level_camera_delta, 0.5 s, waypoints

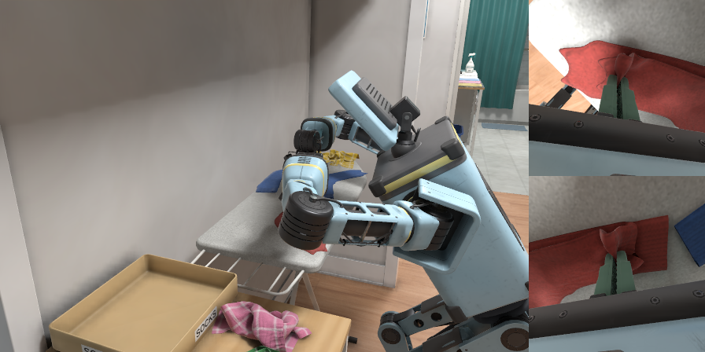R 140 556 1363, 1 100 -1, 55 0 84, 3. L 121 560 1114, 0 100 1, -37 -1 93, 3. Base. Camera 1466, 0 33 95, 100 1 0

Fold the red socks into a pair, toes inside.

R500507496500500501497 L501506503500500500499
